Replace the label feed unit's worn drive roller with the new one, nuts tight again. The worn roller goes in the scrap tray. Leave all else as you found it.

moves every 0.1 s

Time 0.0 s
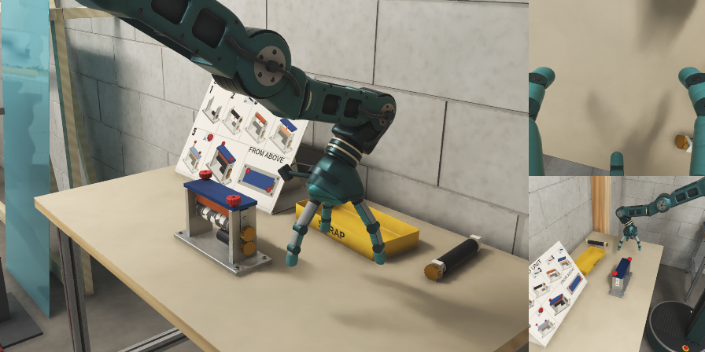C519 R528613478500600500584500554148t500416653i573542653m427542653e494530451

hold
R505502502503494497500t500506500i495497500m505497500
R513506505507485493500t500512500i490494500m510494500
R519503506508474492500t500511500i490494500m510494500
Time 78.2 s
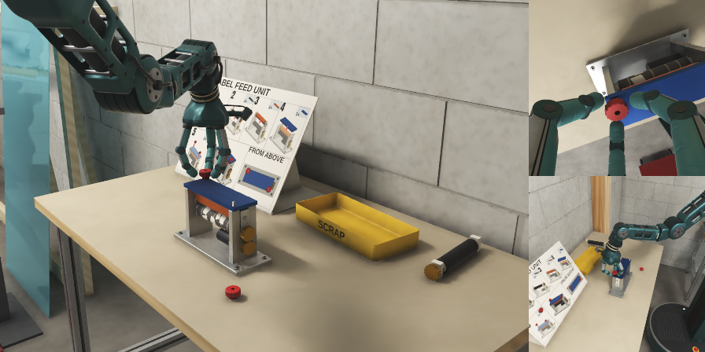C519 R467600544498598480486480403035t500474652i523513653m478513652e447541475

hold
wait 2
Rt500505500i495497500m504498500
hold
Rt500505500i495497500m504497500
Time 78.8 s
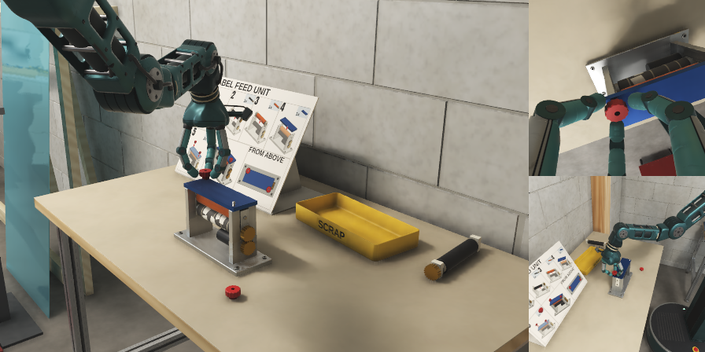C519 R468601544498598480486480403031t500476652i521512653m480512653e447541475

Rt500501500i498499499m501499500
Rt500504498i494497497m505497497
Rt500507497i490494495m509495495
Rt500509496i489494494m511494494
Ri490494495m510494496
R500499500500493500500
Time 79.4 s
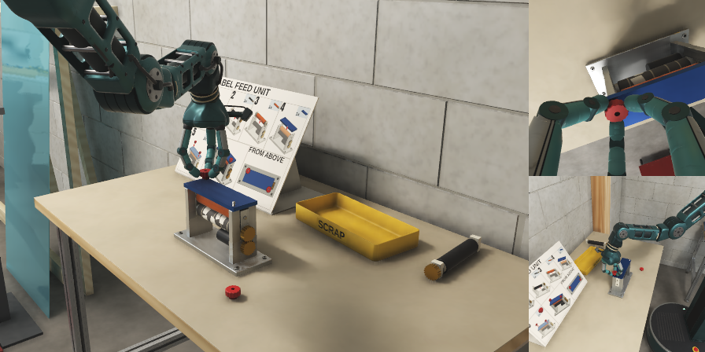C519 R468601544498598480486480403023t500480652i516509652m483510651e447541475

R499499500500480501500t500507497
R499499500500465501500m510494495
R499499500499451500500
R498499499500443500500
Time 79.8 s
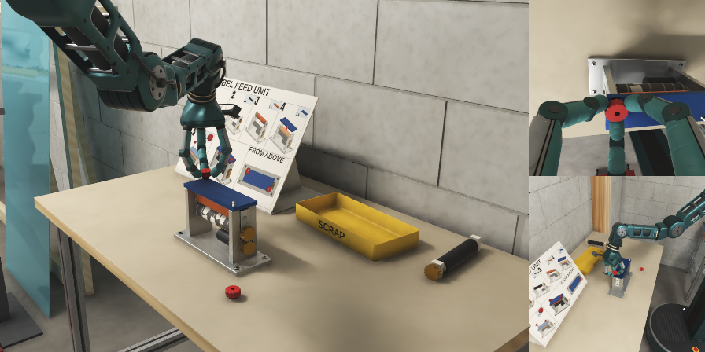C519 R467601544507598480532479407022t500480652i516509652m483510652e448540476

R499499499500440501500
R499499499500440501500
R499499498500440500500
R500499498500440500500
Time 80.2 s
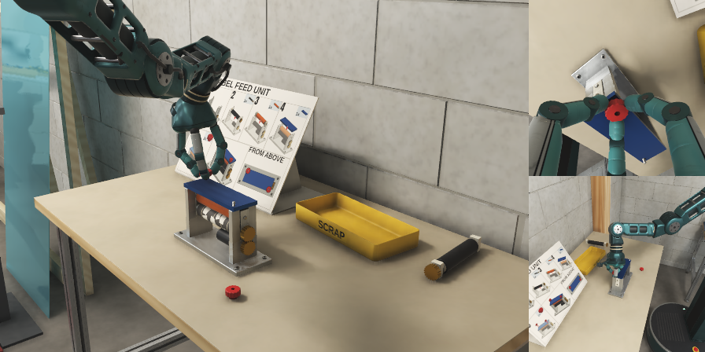C519 R467601544519598493592479465022t500480652i517510652m483510652e450535480

R500499498500440500500
R500499498499440500500
R501499499499440500500
R501498499499440500500
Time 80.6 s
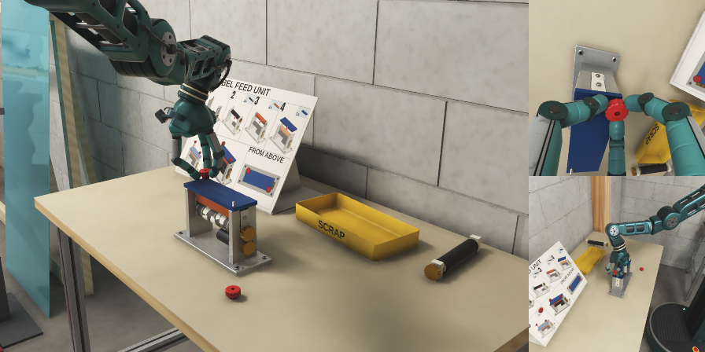C519 R467601544518598510585479549022t500480652i516509652m483510652e451528485

R501498499500440500500
R501499499500440500500
R501498499500440500500
R502498500500440500500
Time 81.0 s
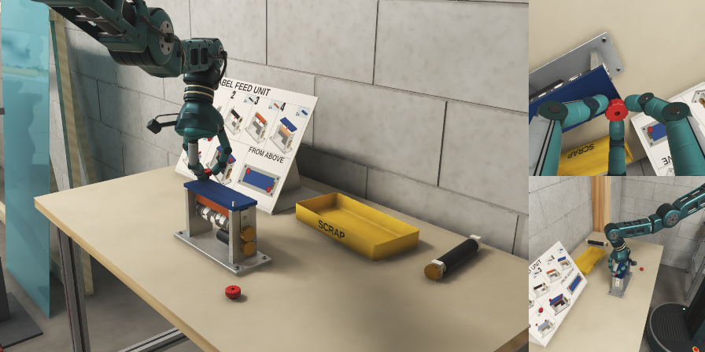C519 R467600544503598520516479596022t500480652i517510652m483510652e450525487

R502499500500440500500
R501498501500440499500
R501498501500440499500
R501499501500440499500
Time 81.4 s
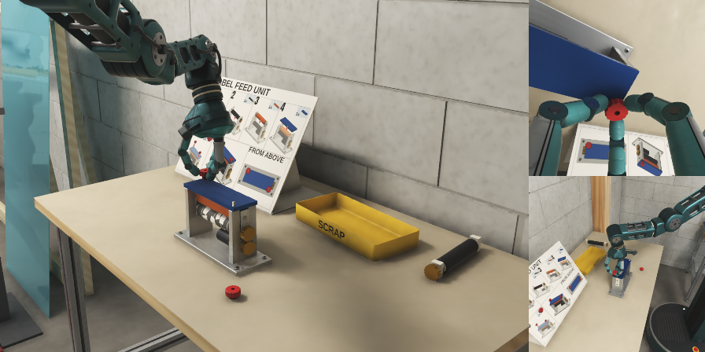C519 R468600544486598515436479574022t500480652i517510652m483510652e447530485

R501499501500440500500
R501498502501440500500
R500498502501440500500
R500500501501440499500i491494496m509494496
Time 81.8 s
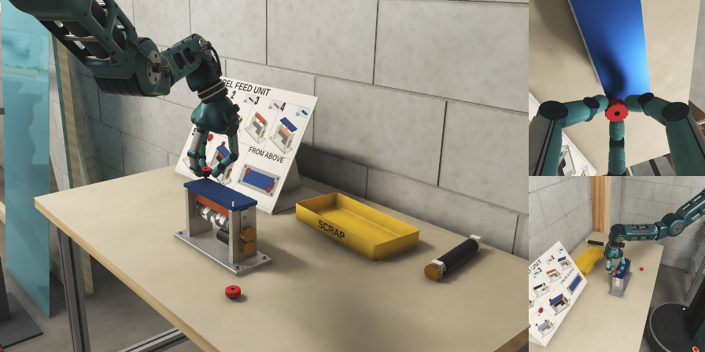C519 R468600544479598500402479498022t500480652i516509652m483510652e445536480

R499501501500440499500
R499501500500440500500
R499501500500440500500i492494496m509494495
R500501500501453500500i492494496m509494495
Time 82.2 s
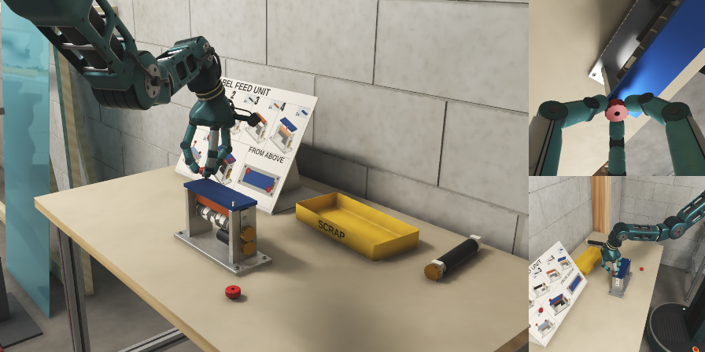C519 R467600544487598484440479423022t500480652i516509652m483510652e446541477

R500500500501477500500i492494496m509494495
R501499500500494500500t500508497i492493496m508494496
R500500500i492493496m508494496
Ri492493496m509494496
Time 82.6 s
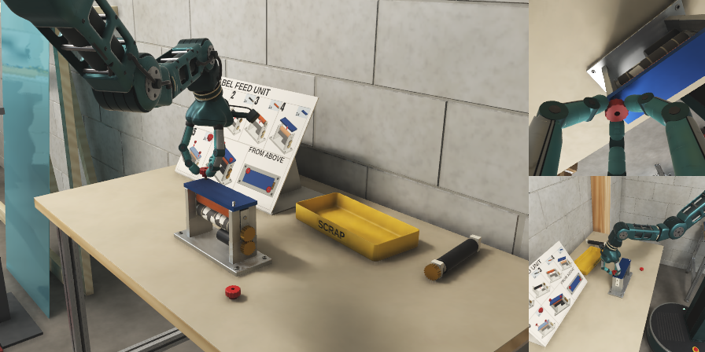C519 R468600544491598482457480412022t500480652i516509652m483510652e446541476

Ri492493496m509494496
R499495499i492493496m509494495
R497486499500501500500i492493496m509493495
R487484499500506500500i492493496m509493495
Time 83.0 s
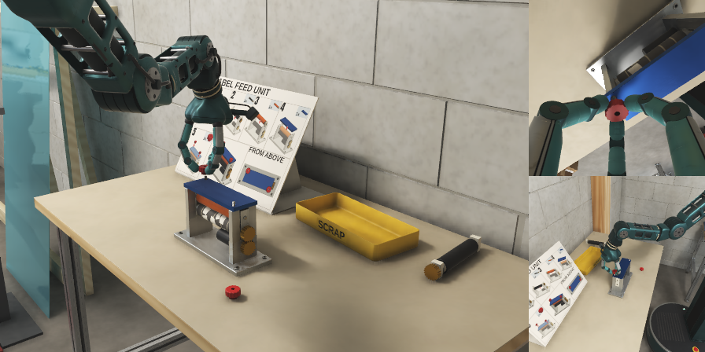C519 R467597544491598482456480412022t500480652i516510652m483510652e446541476

R472489498500514500500i492493496m509494496
R459503494500520500500i492493496m509494496
R453519489499524499500i492493496m509494496
R453534485499525499500i492493496m509493495
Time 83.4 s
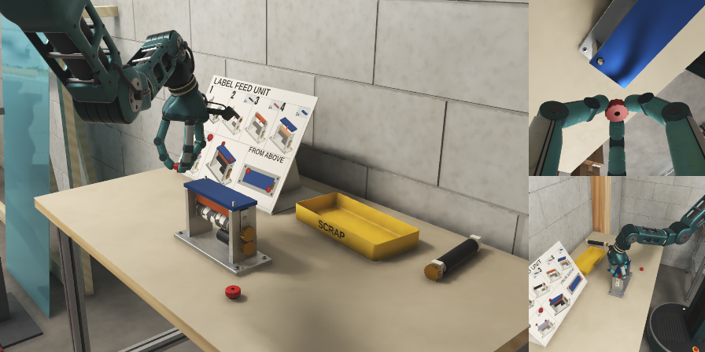C519 R452598542487598485435480427022t500480652i516510652m483510652e437546473

R459544483500525500500i492493496m509493495
R466549481500524500500i492493496m509493495
R471550481500522500500i492493496m509493495
R475545484500519501500i492493496m509493495
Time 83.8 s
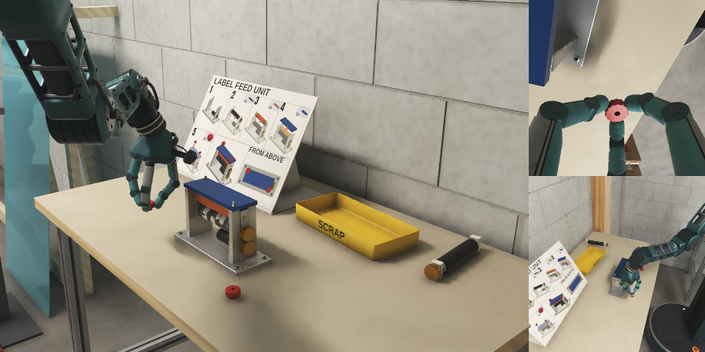C519 R438615535484598489415481451022t500480652i517510652m483510652e429552466

R481539487500515501500i492493496m509493495
R488532492501510501500i492493496m509493496
R494524496i492493496m509493496
R499515499i492493496m509493496
